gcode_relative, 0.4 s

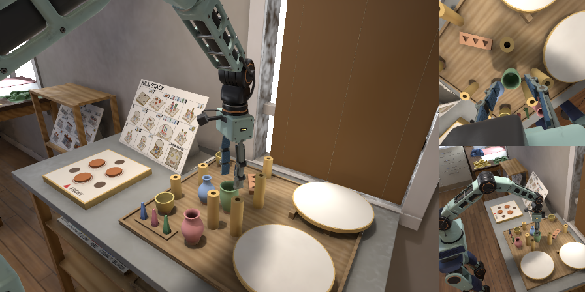R 609 -53 135, -1 0 -100, -49 -87 1, 69. Base. Camera 55 -403 539, 73 52 -44, 59 -81 2

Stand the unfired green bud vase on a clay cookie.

G91 G1 X-1.7 Y2.3 Z-36.6 A0.0 B-0.2 C0.0 S68.9
